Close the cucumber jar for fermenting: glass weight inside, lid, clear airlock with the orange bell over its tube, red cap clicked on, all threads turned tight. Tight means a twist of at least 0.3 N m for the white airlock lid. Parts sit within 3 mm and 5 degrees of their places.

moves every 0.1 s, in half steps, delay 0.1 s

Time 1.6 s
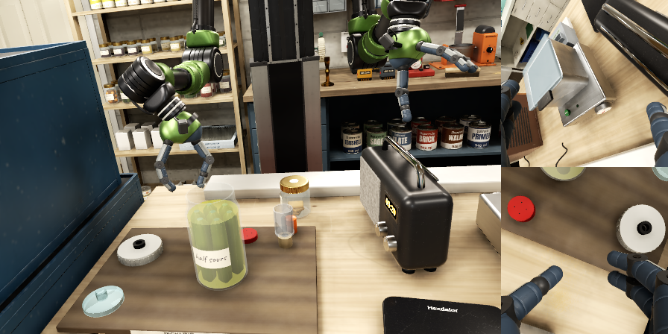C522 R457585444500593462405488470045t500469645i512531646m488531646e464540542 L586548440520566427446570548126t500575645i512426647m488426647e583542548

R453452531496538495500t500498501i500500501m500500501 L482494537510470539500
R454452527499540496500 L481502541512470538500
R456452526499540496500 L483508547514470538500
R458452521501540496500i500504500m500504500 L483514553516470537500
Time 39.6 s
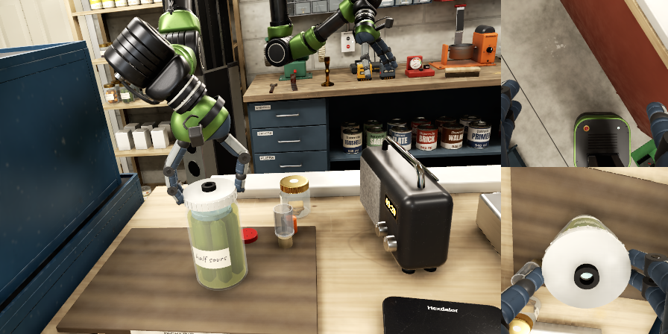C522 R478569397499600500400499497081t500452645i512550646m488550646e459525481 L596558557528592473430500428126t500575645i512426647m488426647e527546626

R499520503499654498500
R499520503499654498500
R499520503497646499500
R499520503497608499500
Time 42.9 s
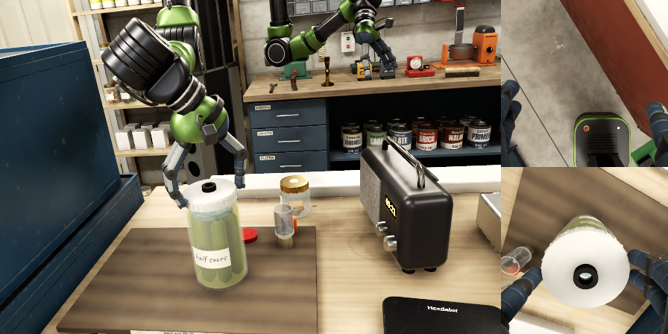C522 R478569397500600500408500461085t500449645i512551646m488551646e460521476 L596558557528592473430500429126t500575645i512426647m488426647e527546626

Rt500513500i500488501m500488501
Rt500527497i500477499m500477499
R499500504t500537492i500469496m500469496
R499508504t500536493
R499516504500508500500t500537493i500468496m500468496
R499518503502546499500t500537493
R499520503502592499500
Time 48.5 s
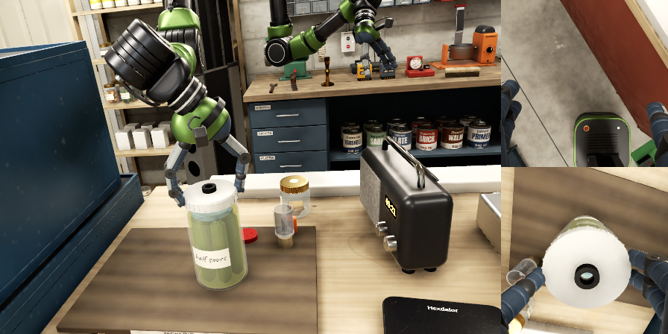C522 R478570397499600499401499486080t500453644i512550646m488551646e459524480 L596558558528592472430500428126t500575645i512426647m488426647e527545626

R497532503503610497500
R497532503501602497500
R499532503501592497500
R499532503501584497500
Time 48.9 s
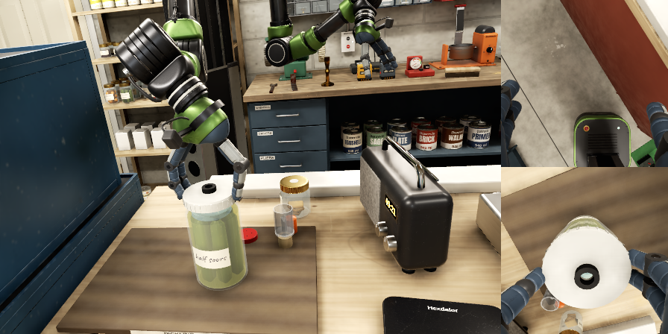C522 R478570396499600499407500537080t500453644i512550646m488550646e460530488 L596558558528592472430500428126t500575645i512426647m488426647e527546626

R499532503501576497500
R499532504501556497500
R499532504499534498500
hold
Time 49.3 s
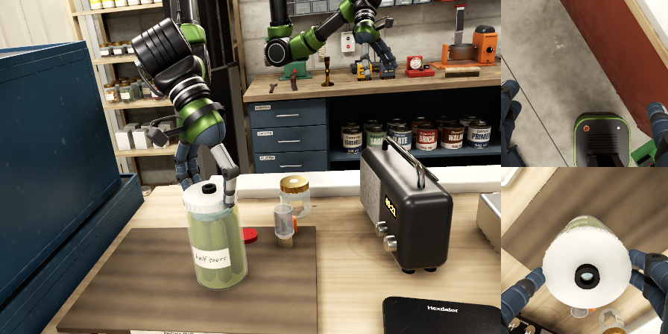C522 R478570396499600500434500575080t500453644i512550646m488551646e461533493 L596558558528592472430500429126t500575645i512426647m488426647e527546626

hold
hold
R499532504501504497500
R499528504t500532495i500474498m500473498
R499514504t500511499i500491500m500491500
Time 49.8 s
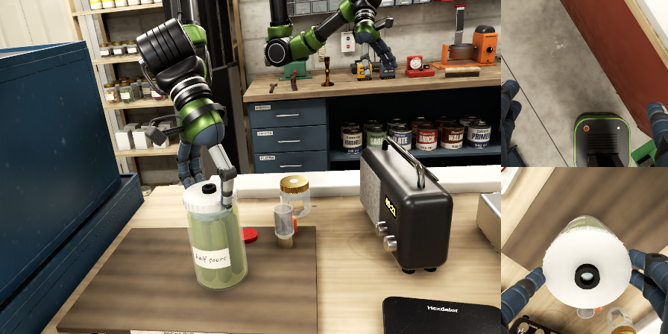C522 R478570396499600499438500579080t500453644i512550646m488551646e462534494 L596558558528592472430500429126t500575645i512426647m488426647e527546626

R499500504t500499500i500501500m500501500
R499494504t500498500i500502500m500502500
R499488504t500497500i500503500m500503500
R502458508t500497500i500503500m500503500
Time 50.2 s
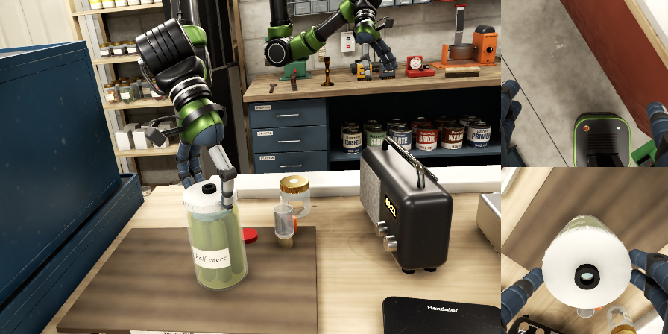C522 R478570396499600500439500579085t500451644i512552646m488553646e462534494 L596558557528592473430500428126t500575645i512426647m488426647e527546626

R511434515t500489501i500509501m500508501
R542444533t500491501i500506500m500506500
R575476554i500502500m500501500
R598518568497498503500t500499501i500498500m500498500
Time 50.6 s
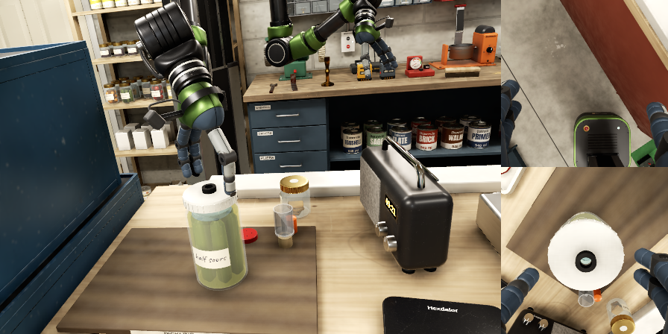C522 R480563398500600500440500580101t500442645i512560647m488560646e462534494 L596558557528592473430500428126t500575645i512426647m488426647e527546626

R608544571494496506500
R606562572488492514500
R600568572481486520500
R587564563477482526500
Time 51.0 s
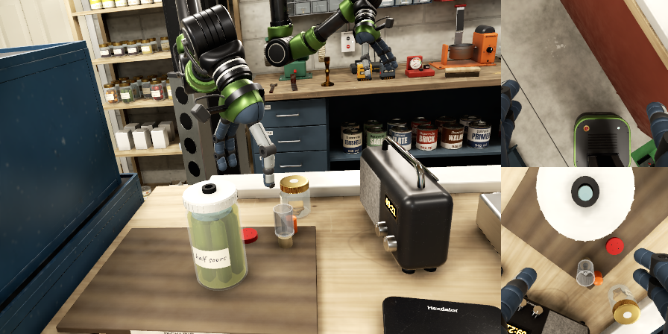C522 R495568408497600497438501579101t500440646i512558647m488559646e467538504 L596558557528592473430500428126t500575645i512426647m488426647e527546626

R571556553473480529500
R553544542473480529500
R539532532477484526500
R523520520484488517500
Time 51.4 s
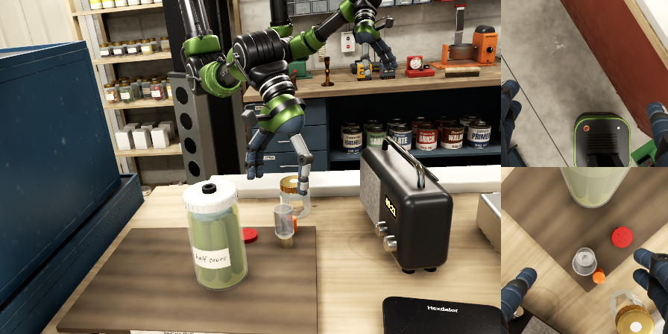C522 R507577416483597483431501572101t500441646i512558647m488559646e470542516 L596558557528592473430500428126t500575645i512426647m488426647e527546626

hold
hold
hold
hold
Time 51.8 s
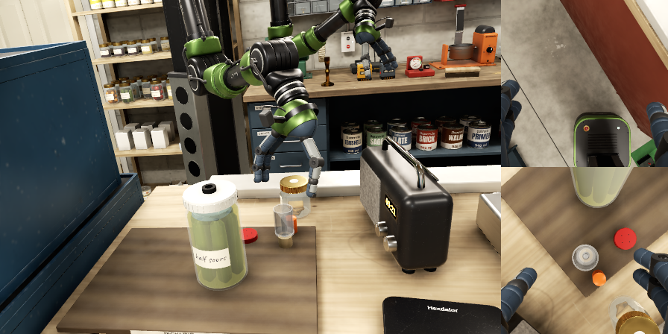C522 R510580419477594475427500568101t500441646i512558647m488559646e470543519 L596558557528592473430500428126t500575645i512426647m488426647e527546626

hold
hold
hold
R498500501
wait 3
R495514497t500503500i500496500m500495500
R492530494t500511500i500488500m500488500
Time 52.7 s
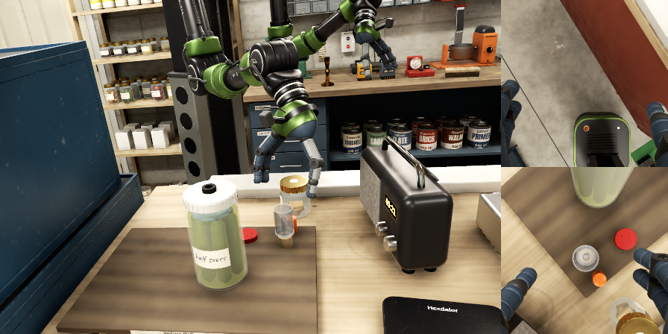C522 R510580418477594475427500568101t500441646i512558647m488559646e470543519 L596558557528592473430500428126t500575645i512426647m488426647e527546626

R489546491t500511500i500488500m500487500
R491552490t500511500i500488500m500488500
R492554494t500511500i500488500m500488500
R495548497t500511500i500488500m500488500
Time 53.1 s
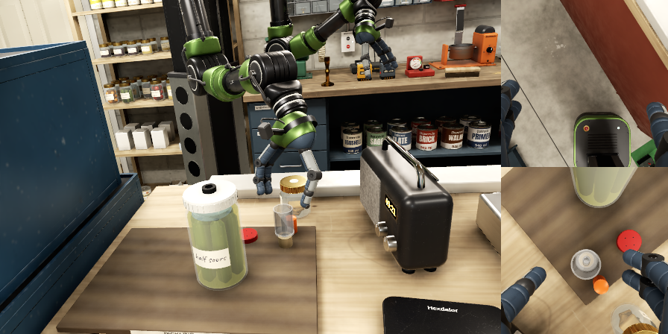C522 R509586417477594475427500568077t500452646i512546647m488545646e469543519 L596558557528592473430500428126t500575645i512426647m488426647e527546626

R498540501t500511500i500489500m500490500
R499530503t500505500i500495500m500495500
R499520503t500505500i500496500m500496500
Rt500508498i500494499m500494499
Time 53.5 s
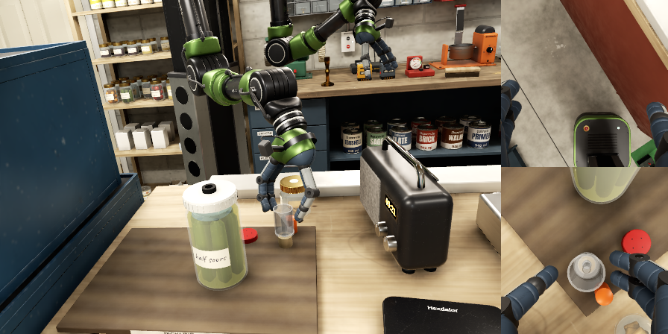C522 R509592416477594475427500568054t500464646i512534647m488534646e469543519 L596558557528592473430500428126t500575645i512426647m488426647e527546626

Rt500503500i500498500m500498500
hold
hold
Rt500504500i500496500m500496500
Rt500505500i500495500
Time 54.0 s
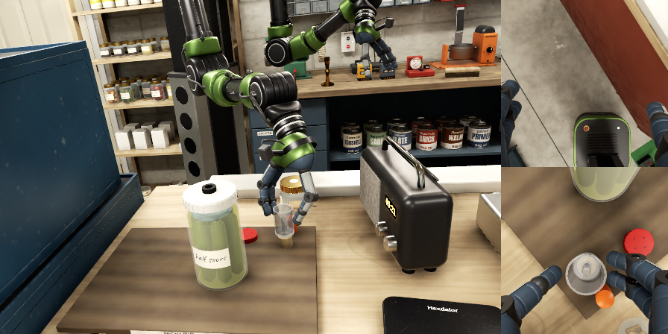C522 R508594416477594475427500568046t500468646i512531647m488531646e469543519 L596558557528592473430500428126t500575645i512426647m488426647e527546626

Rt500506500i500495500m500495500
Rt500506500i500495500m500495500
Rt500506500i500495500m500496500
Rt500503500i500495500m500495500
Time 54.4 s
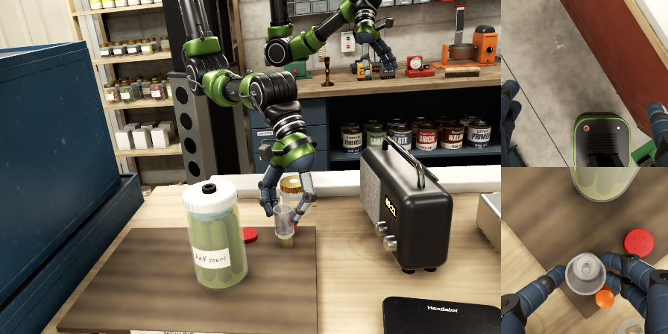C522 R508594416477594475427500568033t500475646i512524647m488525647e469543519 L596558557528592473430500428126t500575645i512426647m488426647e527546626

Rt500507498i500495499m500495499
Rt500522491i500485495m500485495
Rt500534483i500475490m500475490
Rt500535481i500472488m500471488
R499494503t500534481i500470487m500470487
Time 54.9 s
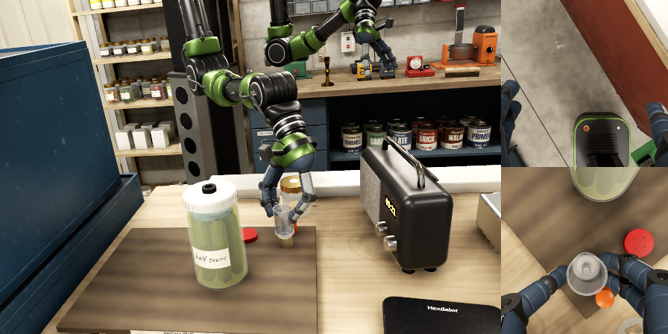C522 R508594416477594475427500568029t500478645i512523647m488524646e469543519 L596558557528592473430500428126t500575645i512426647m488426647e527546626

R499476503t500534482
R498454501
R496422499t500533483
R491396497
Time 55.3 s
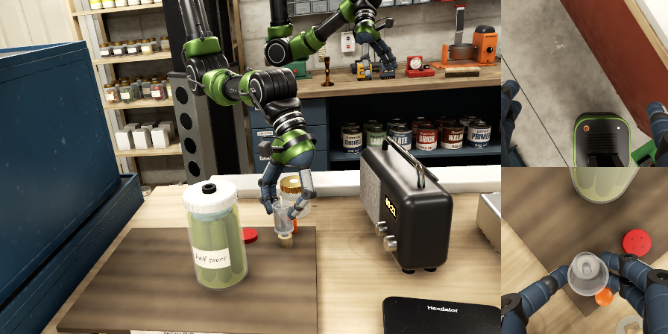C522 R508592416477594475427500568028t500479644i512523647m488524646e469543519 L596558557528592473430500428126t500575645i512426647m488426647e527546626

R481376491
R470368484
R454370474
R441374466500498500500
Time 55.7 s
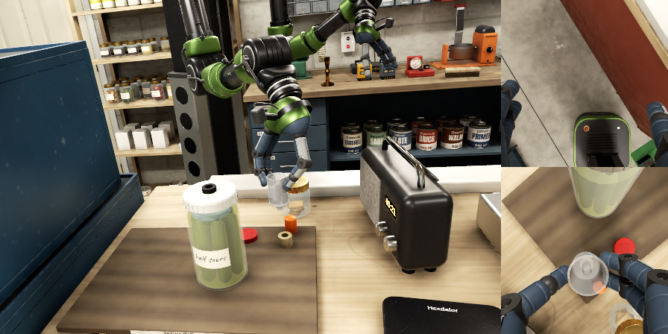C522 R506574415477594475427500568028t500479644i512523647m488524646e470542517 L596558557528592473430500428126t500575645i512426647m488426647e527546626

R426386458
R415398449
R403416442
R398436440
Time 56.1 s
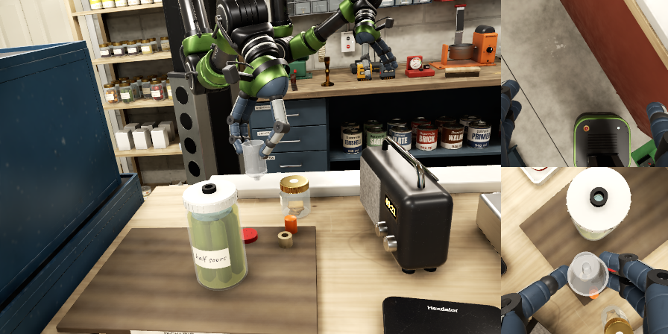C522 R496556408478594475426501568028t500479644i512523647m488524646e469540508 L596558557528592473430500429126t500575645i512426647m488426647e527546626

R406464445
R421490455
R449502472
R472504485
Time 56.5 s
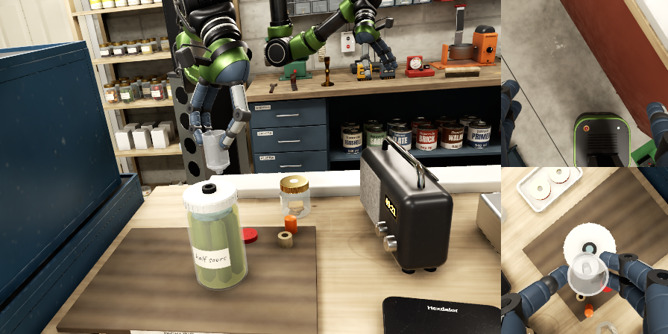C522 R482549399478594475426500568028t500479644i512523647m488524646e466537500 L596558557528592473430500429126t500575645i512426647m488426647e527546626

hold
hold
hold
R498504501505498503500
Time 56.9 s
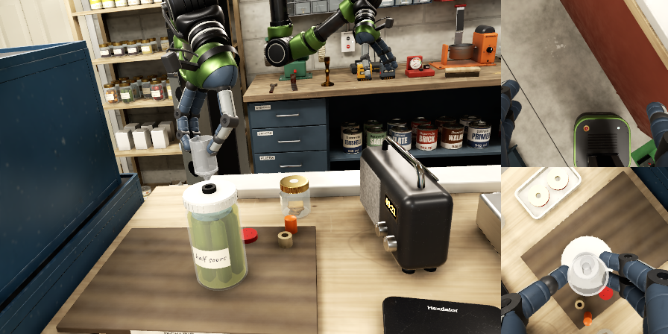C522 R478550397477594475426500568028t500479644i512523647m488524646e465536499 L596558557528592473430500428126t500575645i512426647m488426647e527546626

R497512499512498505500
R497518499
R499522498509500501500
R501520502
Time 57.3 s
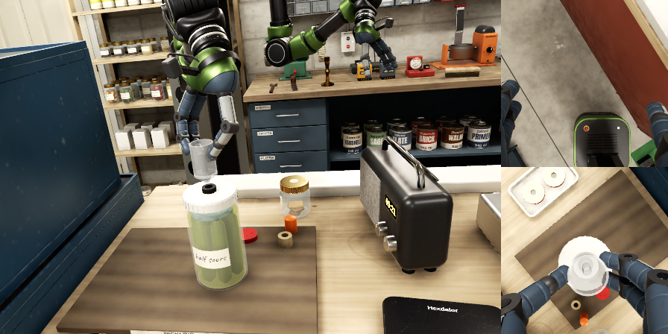C522 R478552396476595479426496567028t500479644i512523647m488524646e466535497 L596558557528592473430500429126t500575645i512426647m488426647e527546626

R499516503
R499510504
hold
Rt500532484i500469486m500469486
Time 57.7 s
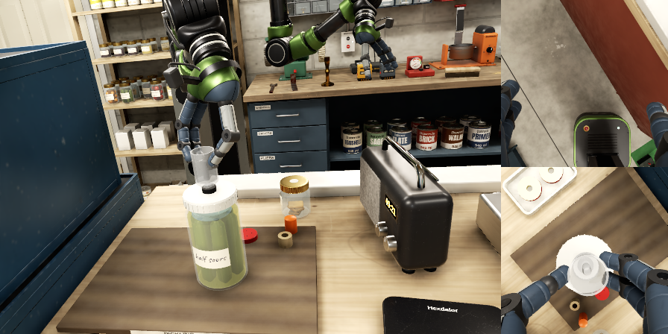C522 R478554396476595481426495567028t500479644i512523647m488524646e465535497 L596558557528592473430500428126t500575645i512426647m488426647e527546626

hold
hold
R498506501
R498516501
